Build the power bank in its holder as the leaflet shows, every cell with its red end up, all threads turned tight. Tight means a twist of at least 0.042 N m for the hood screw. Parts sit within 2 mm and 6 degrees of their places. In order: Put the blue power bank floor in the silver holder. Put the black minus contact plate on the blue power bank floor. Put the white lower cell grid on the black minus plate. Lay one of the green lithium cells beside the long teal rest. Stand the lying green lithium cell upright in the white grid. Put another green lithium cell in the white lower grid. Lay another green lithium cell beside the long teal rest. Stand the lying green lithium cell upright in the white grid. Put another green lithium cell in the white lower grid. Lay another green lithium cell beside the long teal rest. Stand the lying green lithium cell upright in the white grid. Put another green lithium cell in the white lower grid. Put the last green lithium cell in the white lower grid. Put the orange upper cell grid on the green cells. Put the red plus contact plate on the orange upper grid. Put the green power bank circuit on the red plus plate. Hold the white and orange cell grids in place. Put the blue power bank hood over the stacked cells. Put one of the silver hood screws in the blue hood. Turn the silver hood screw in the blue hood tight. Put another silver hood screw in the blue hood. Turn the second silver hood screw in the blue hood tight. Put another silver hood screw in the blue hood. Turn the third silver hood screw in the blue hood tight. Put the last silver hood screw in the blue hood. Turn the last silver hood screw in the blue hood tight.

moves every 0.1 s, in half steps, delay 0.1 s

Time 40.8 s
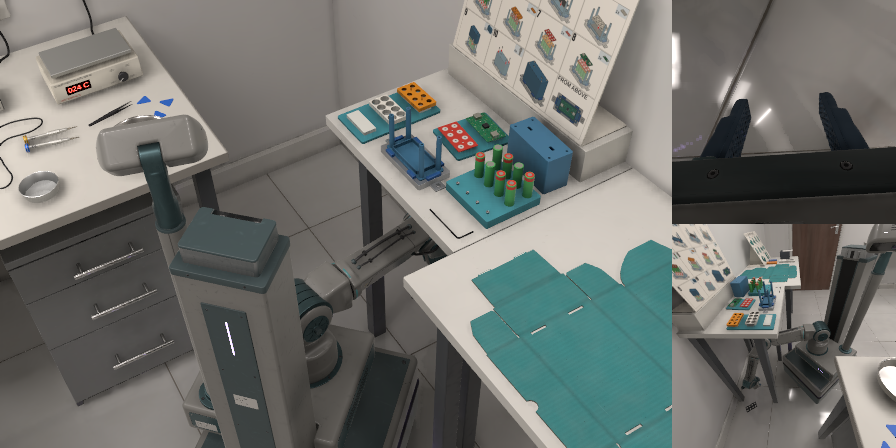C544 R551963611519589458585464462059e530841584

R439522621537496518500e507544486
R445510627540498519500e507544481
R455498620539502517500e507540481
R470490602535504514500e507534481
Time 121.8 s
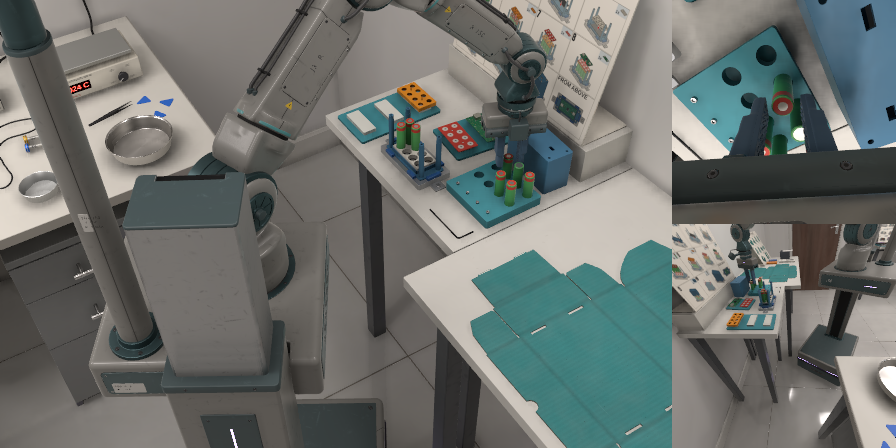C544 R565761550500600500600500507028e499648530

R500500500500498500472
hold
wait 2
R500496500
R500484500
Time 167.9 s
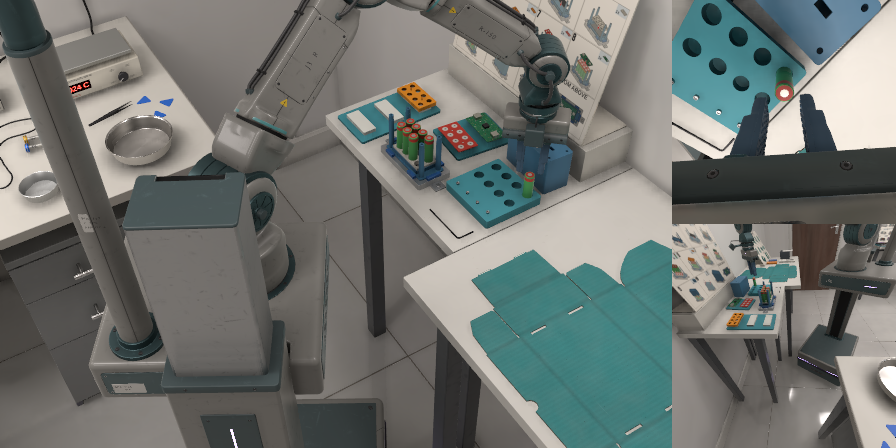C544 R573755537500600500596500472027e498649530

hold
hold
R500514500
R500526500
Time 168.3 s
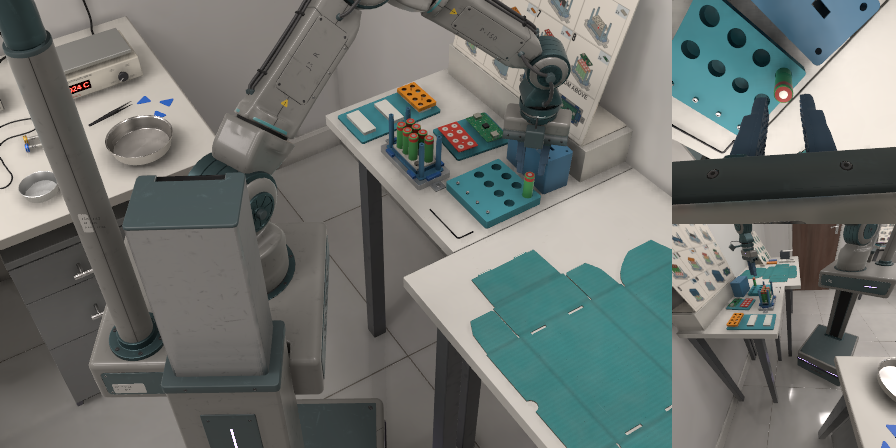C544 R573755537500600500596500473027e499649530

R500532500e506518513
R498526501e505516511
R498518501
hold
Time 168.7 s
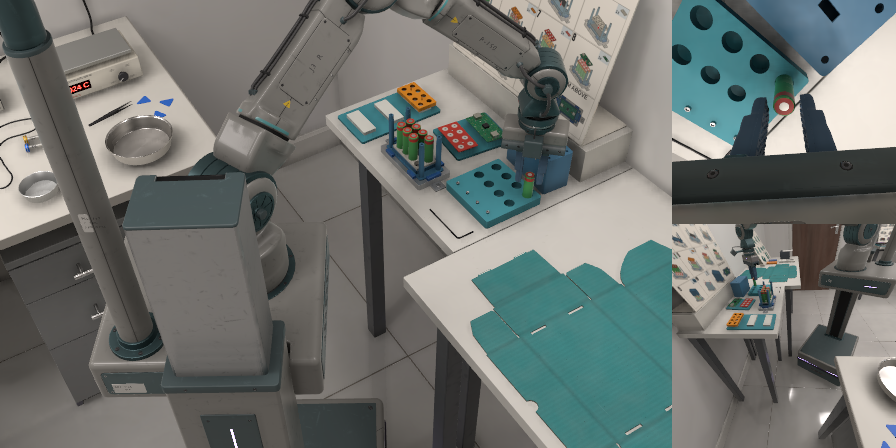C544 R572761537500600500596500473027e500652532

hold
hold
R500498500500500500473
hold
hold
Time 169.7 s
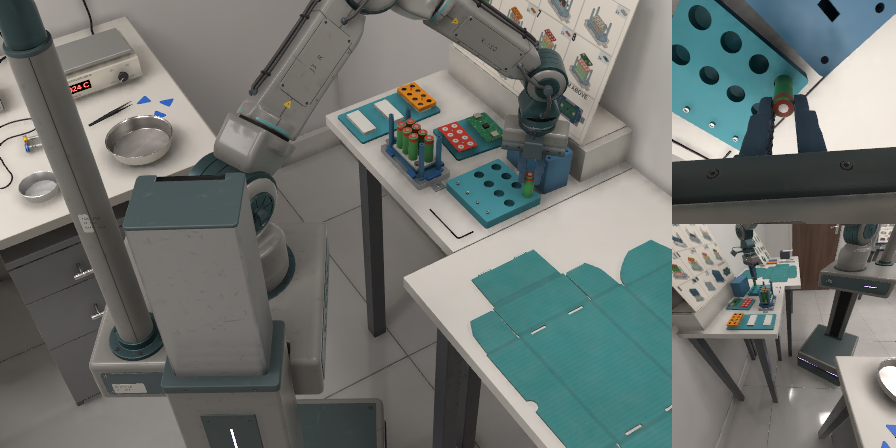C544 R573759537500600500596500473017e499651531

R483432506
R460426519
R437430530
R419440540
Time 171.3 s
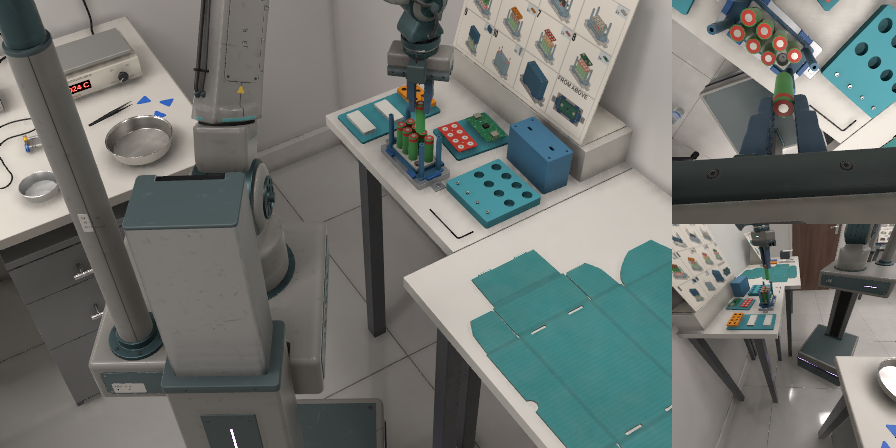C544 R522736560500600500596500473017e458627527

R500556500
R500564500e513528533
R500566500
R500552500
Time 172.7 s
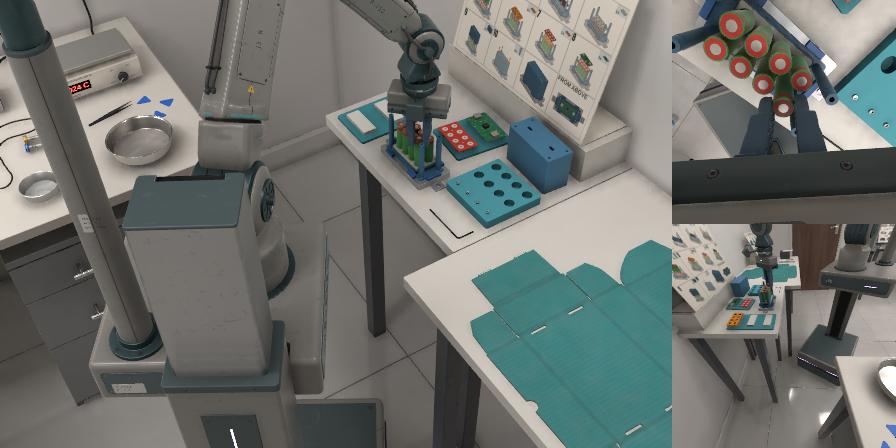C544 R523755560500600500596500473017e464635536

R500510500
R500510500
hold
hold
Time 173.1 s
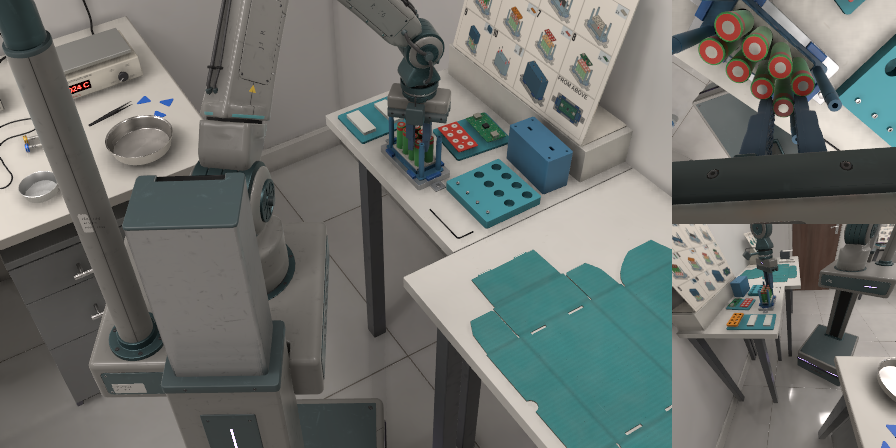C544 R523758560500600500596500472017e465636537

R500500500500500500510
R500500500500500500504
hold
hold
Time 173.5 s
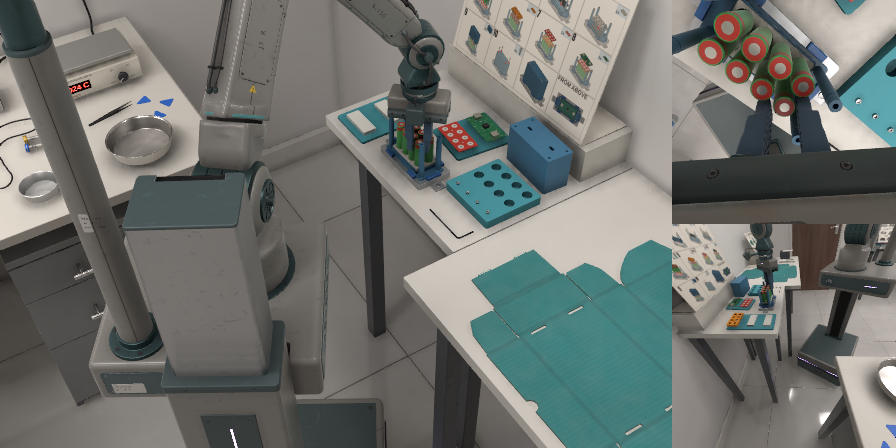C544 R523758560500600500596500472021e465636537

hold
R500492500
R500478500
R500462500500498500500
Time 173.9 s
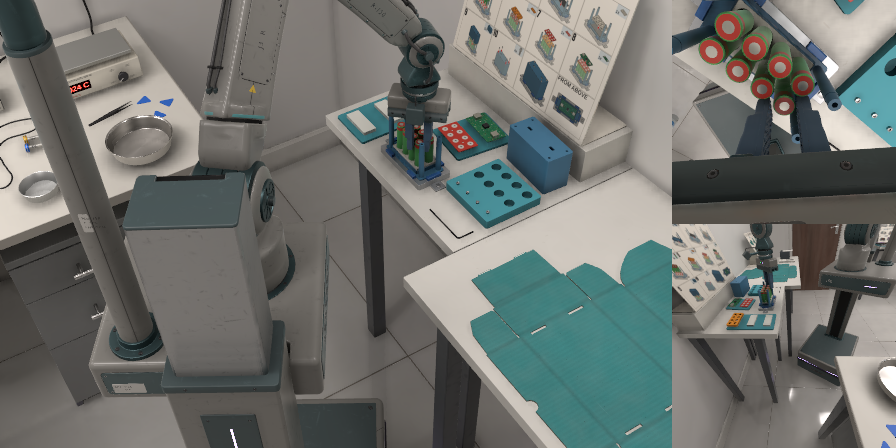C544 R523756560500600500596500472021e464635536

R499450503500498500503
R500456520500492500500
R501470546500484500511
R506488574500474500500
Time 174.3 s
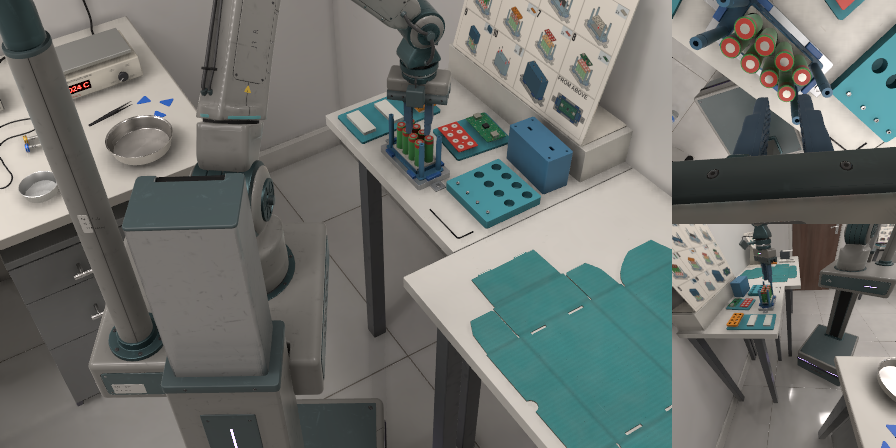C544 R523747565500600500598500478035e462633533

R508500598500466500513e507536543
R508508611500462500500e511548552
R507516614500462500508e516554552
R508522611500462500500
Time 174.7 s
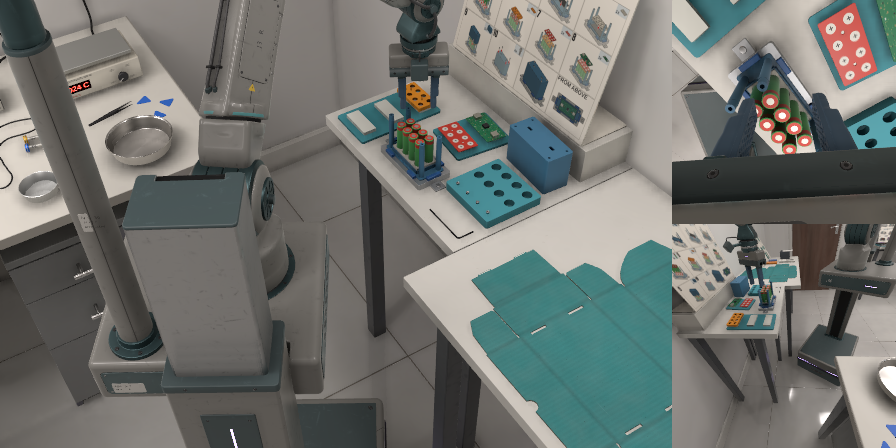C544 R523748587500600500600500505056e463642543

R508526611500462500500
R507534609502462499500
R507540605502464499500
R507546590502466499500
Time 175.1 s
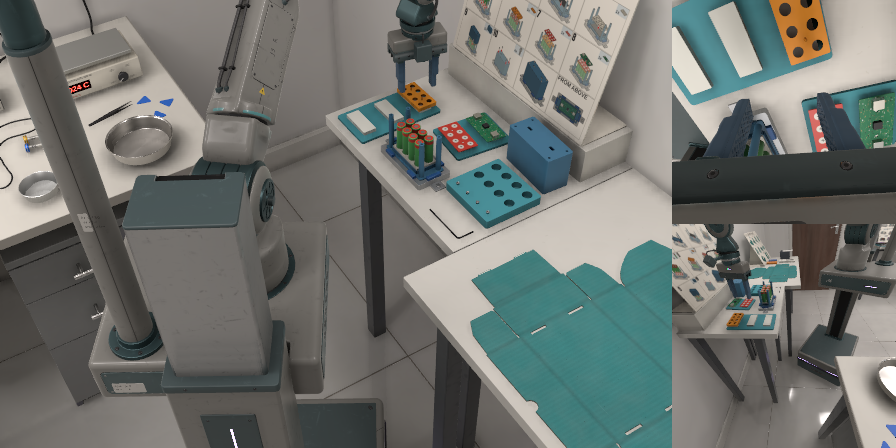C544 R524755609500600499595501531056e469657553

R507550572502470499500
R504546547502478499500
R503536525502486499500
R502522508502492499500
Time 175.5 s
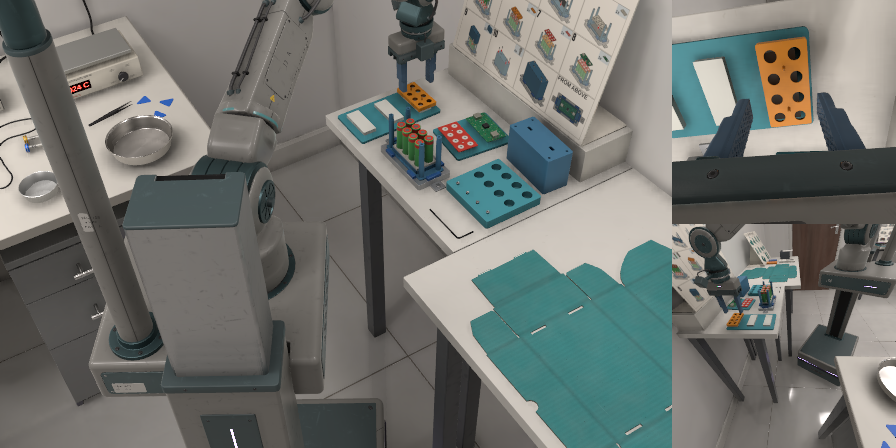C544 R525764620500600500588500547056e474669558

hold
R500502500
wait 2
R500502500
R500512500
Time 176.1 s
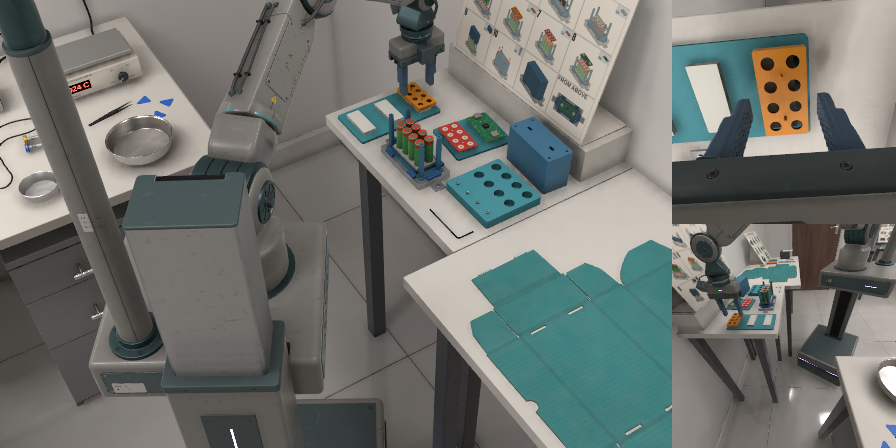C544 R525765620500600500587500548056e474669558

R500524500e498518510
R500528500
R498524501
R500514500
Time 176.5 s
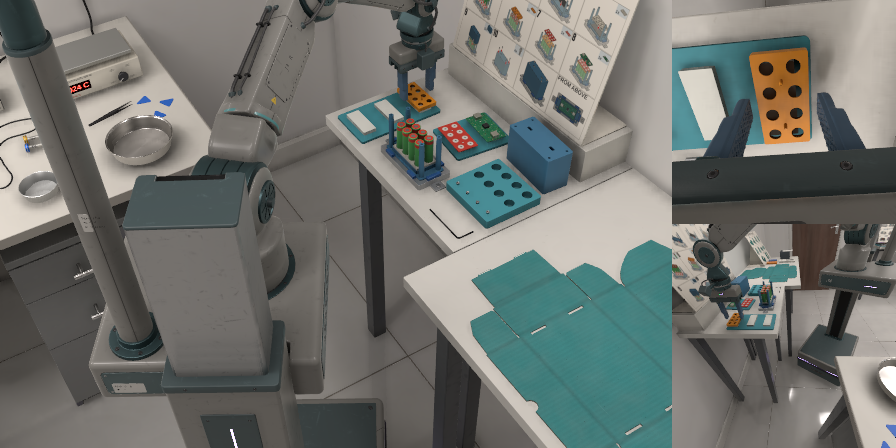C544 R525770621500600500587500548056e474673560

hold
R500500500
hold
R500500500500500500460
R500500500500500500460
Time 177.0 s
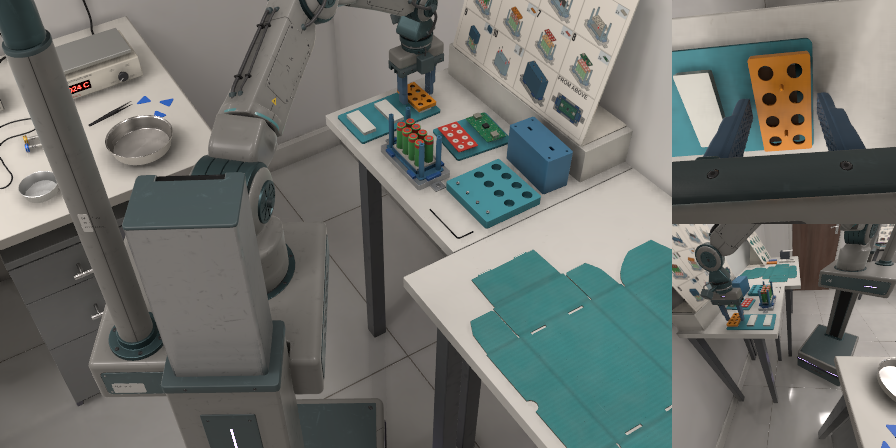C544 R525771621500600500588500548056e474673560

R500500500500500500460
R500500500500500500490
R500498500500500500490
R500484500500500500490
R500466500
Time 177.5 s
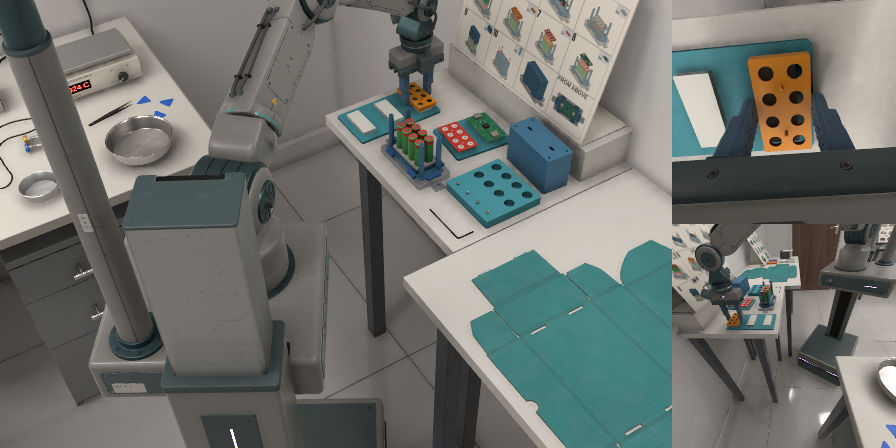C544 R525771621500600500588500548045e474672560

R501444497
R500432491
R496426469
R493432442
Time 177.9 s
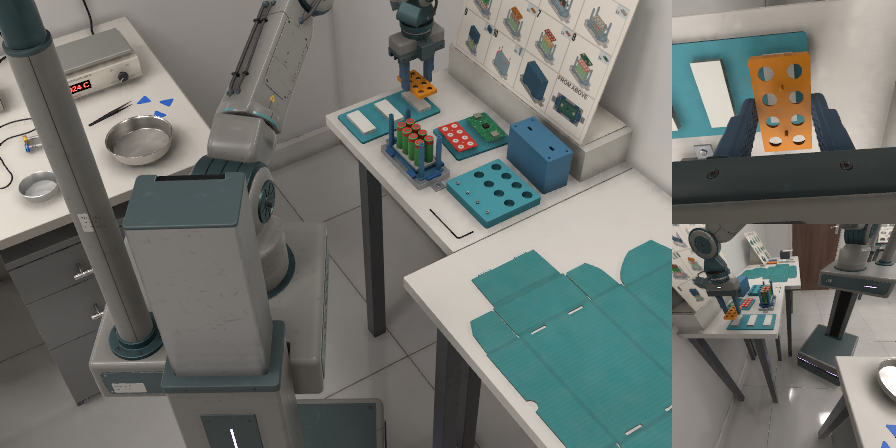C544 R525759619500600501587499549045e472663556

R492442416
R490454403e474418450
R488464395e475424447
R488472393e479430446
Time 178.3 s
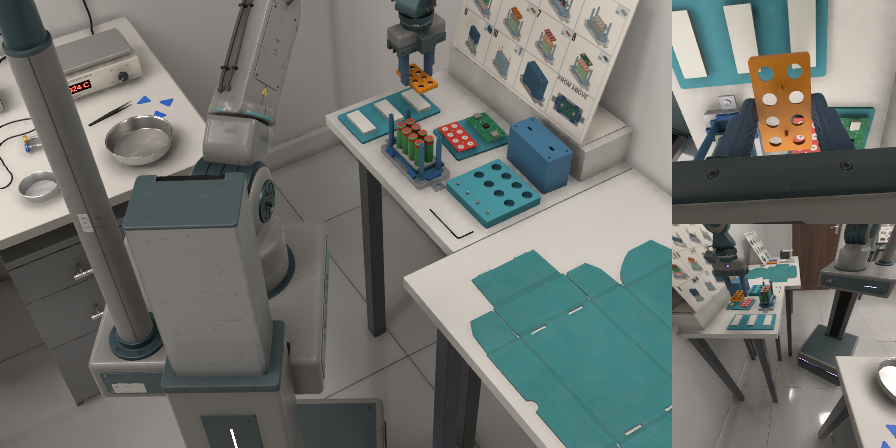C544 R523748602500600501587499548045e467645545

R489480392
R490488399
R491496414
R494502430
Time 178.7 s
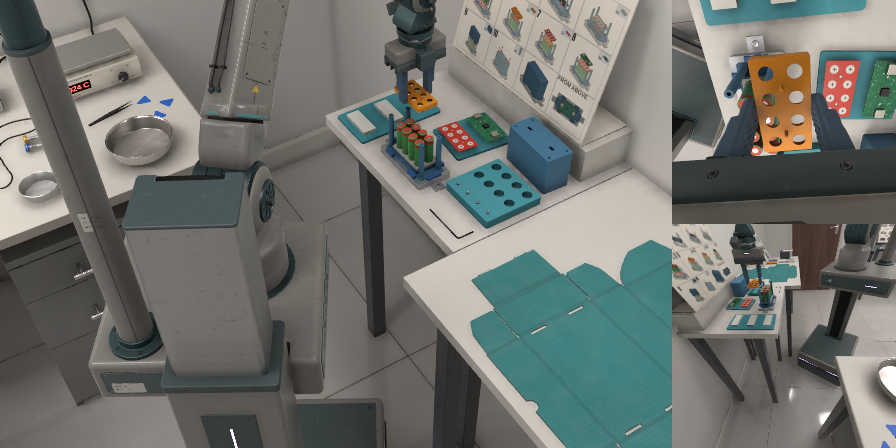C544 R522744580501600501588499548045e465633534

R496510449498500501500
R497516466
R497526484
R498530496
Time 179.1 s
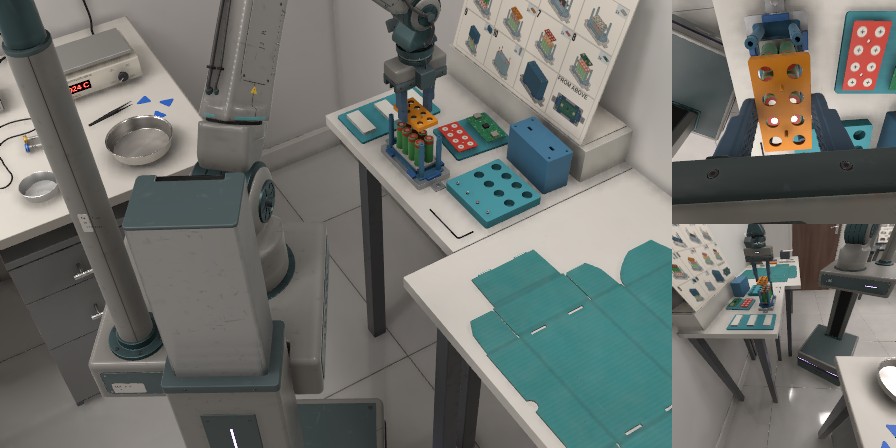C544 R521746570500600500588500548045e466632531

R500532500
R500526500
R500516500
hold
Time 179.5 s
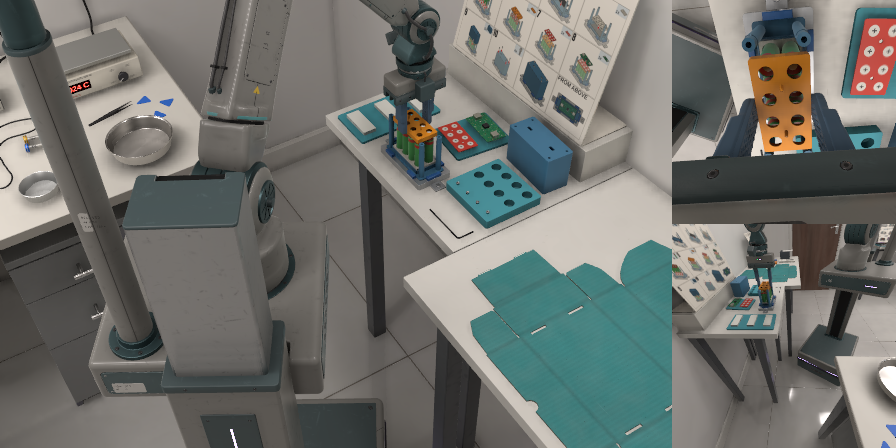C544 R521753570500600500588500548045e467634533

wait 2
R500500500
R500502500
R500506500
R500508500
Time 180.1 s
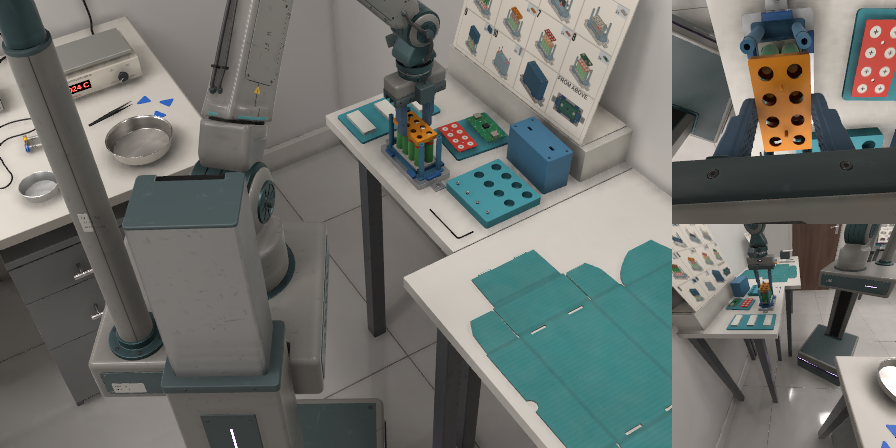C544 R521753570500600500588500548045e468634534

R500510500
R500512500
R500512500
hold
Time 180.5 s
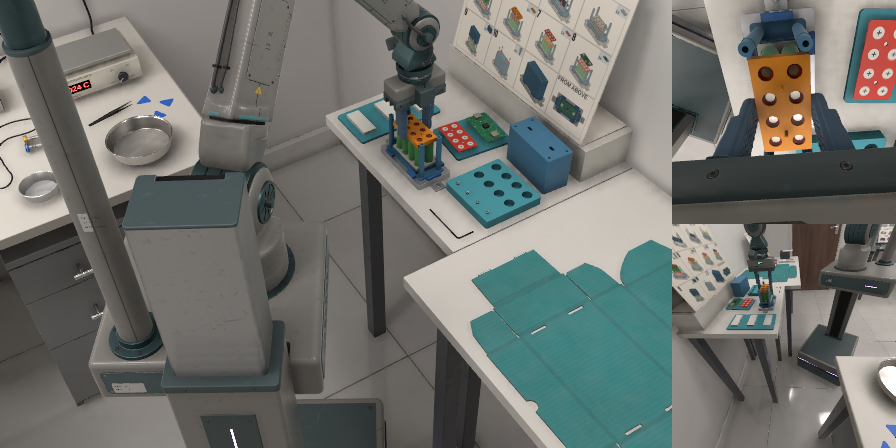C544 R521756570500600500588500548045e468635535

hold
hold
hold
R499500498
hold
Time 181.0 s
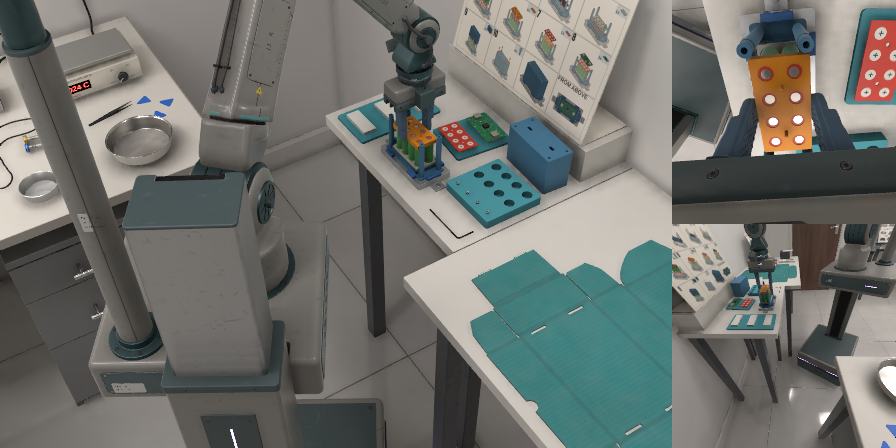C544 R521756570500600500588500548045e468635535

hold
R500500500500500500510
R500500500500500500506
hold
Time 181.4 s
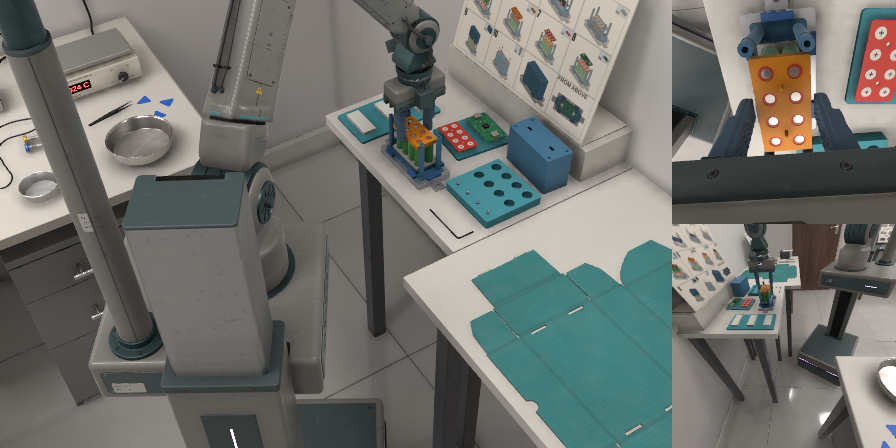C544 R521756570500600500588500548051e468635535

hold
R499498498
R499486498e490496498
R503474501
R516468510
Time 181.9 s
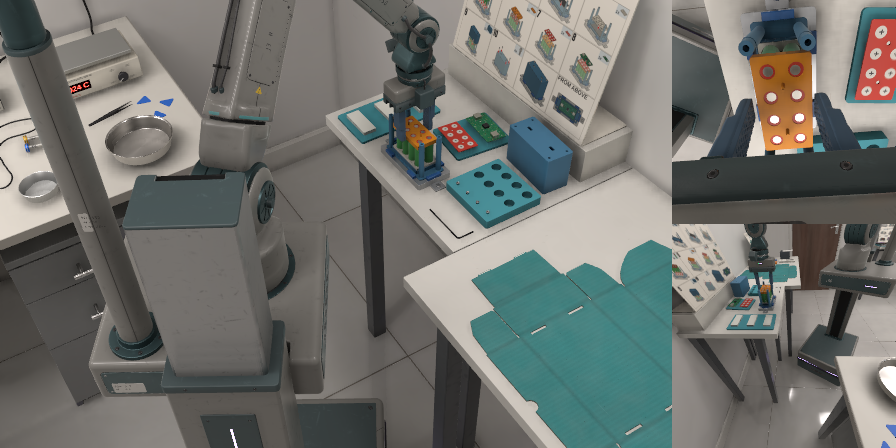C544 R521754570500600500588500548051e467634534

R534472521500504500503
R559490536500506500500
R576510550500508500500
R583534554500508500500
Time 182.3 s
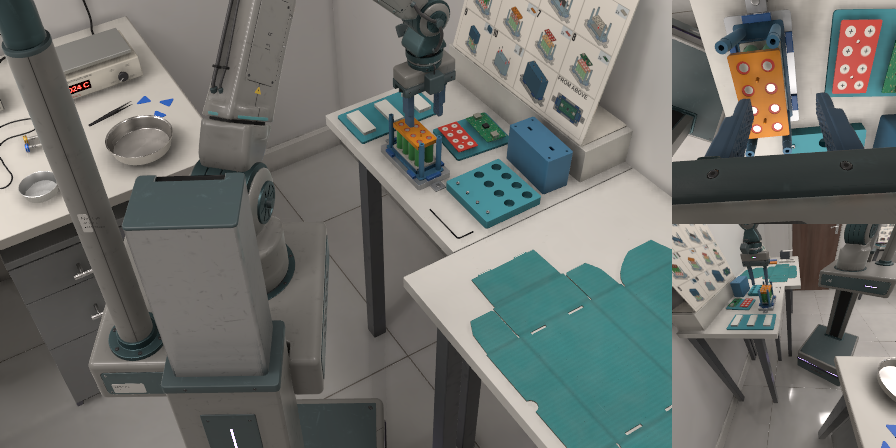C544 R530750576500600500589500546054e472640538

R578552550500508500500
R555564534500508500500
R532566521502506499500
R513552509e516538519
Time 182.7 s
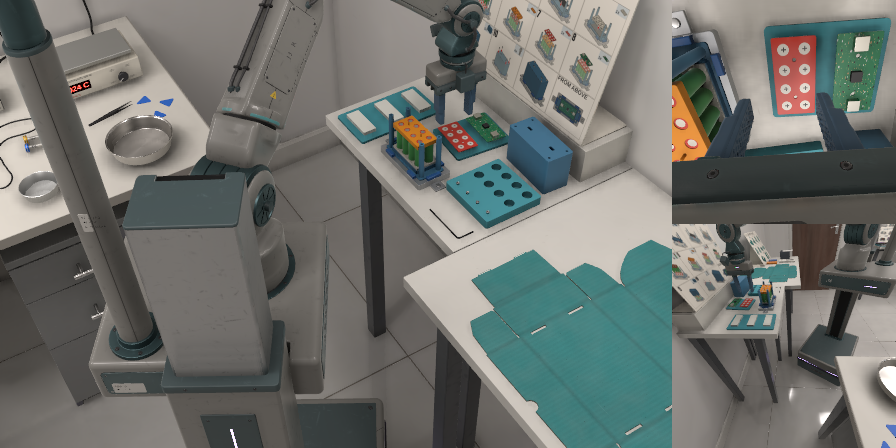C544 R543761585499600499591501541054e483654546

R504536503
R498518501
hold
R500500500
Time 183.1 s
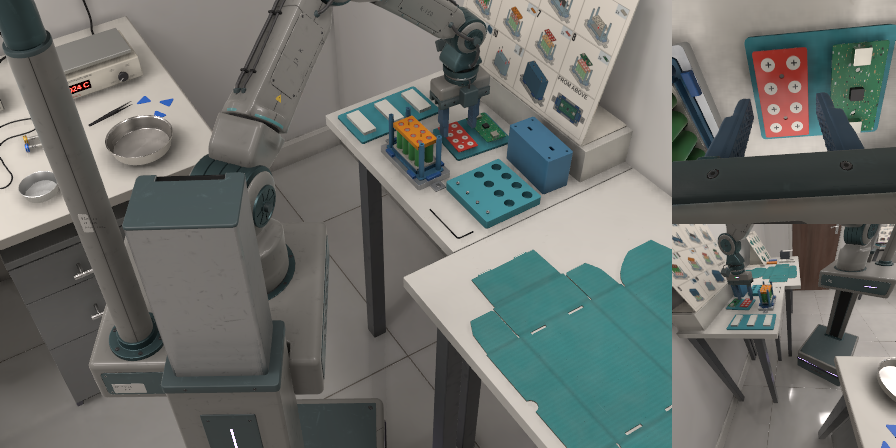C544 R544768585500600500592500540054e483657548

hold
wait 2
R500508500
R500518500
R500522500
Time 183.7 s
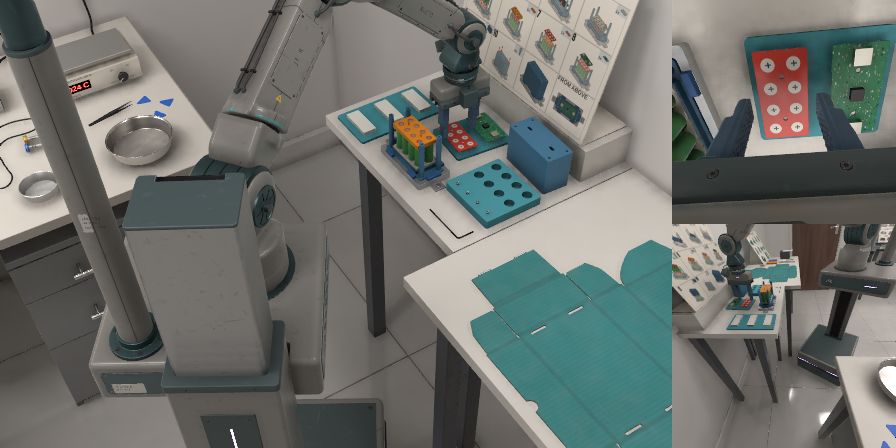C544 R544769585500600500592500540054e484658548

R500520500
R500512500
hold
hold
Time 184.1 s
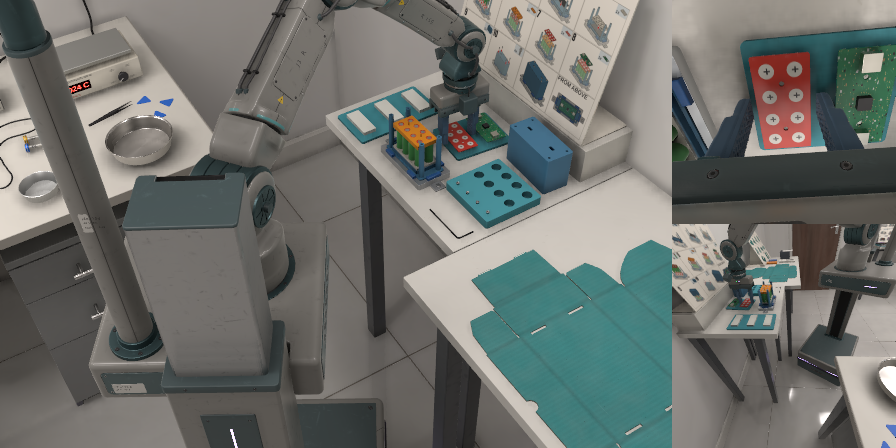C544 R544772586500600500592500540054e485660549

hold
R500500500500500500488
hold
hold
hold
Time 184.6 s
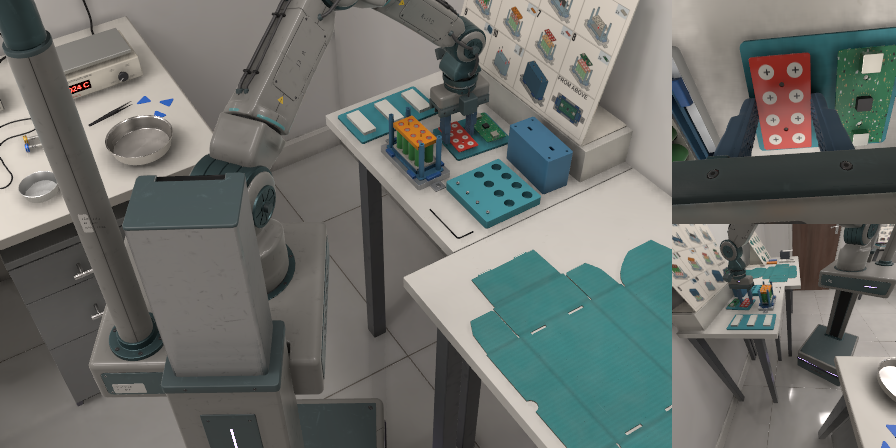C544 R544772586500600500592500540045e485660549

hold
R500500500500500500497
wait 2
R500486500
R499470498
R496446497
R490428493500498500500
R475418483500494500500
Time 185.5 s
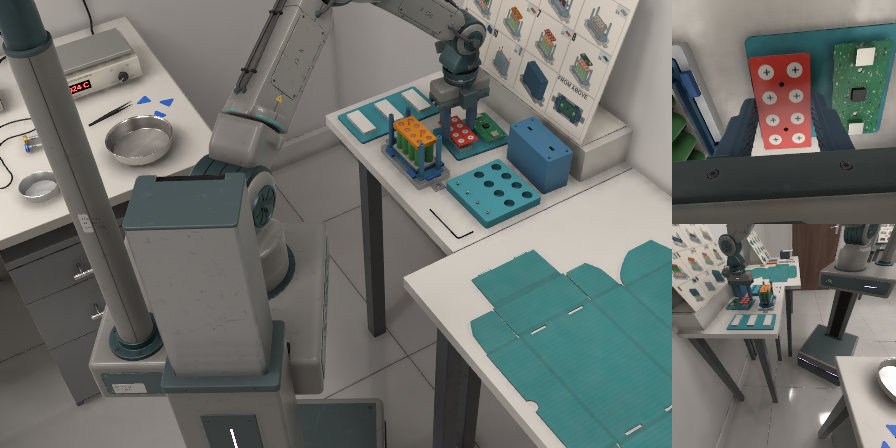C544 R544764585500600500592500540045e482653546

R455422470500494500500
R437434459500492500500e445428462
R429448452498492501500
R428468454498494501500
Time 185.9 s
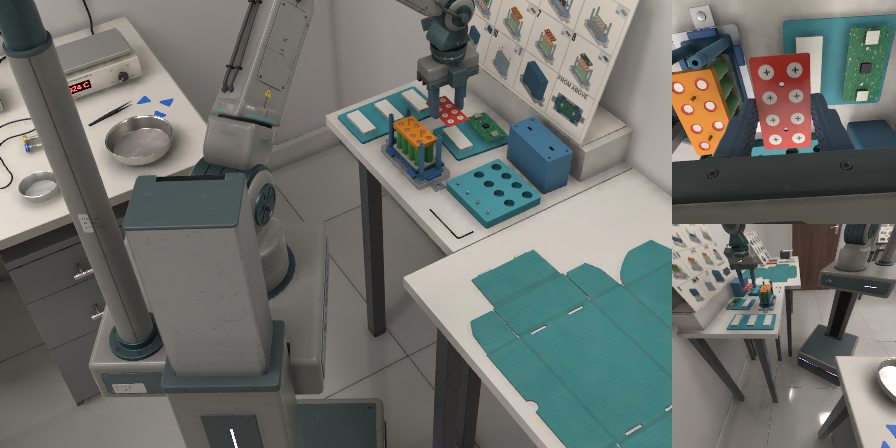C544 R534749578500600501589499545045e471638537

R436486457498494501500
R453506469
R471520480
R487528491500498500500
